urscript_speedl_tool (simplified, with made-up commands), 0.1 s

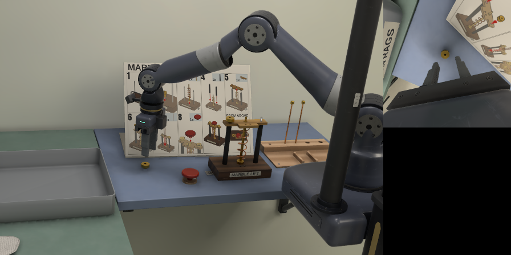R -63 741 1592, 1 100 0, 37 0 93, 42. Base. Camera 805, 3 38 92, 100 -9 0

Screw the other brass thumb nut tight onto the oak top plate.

speedl(in_tool([0.015, -0.001, 0.099, 0.03, 0.03, -0.52]), a=5)
rq_move(157)
set_base([0.000, 0.000, 0.00])
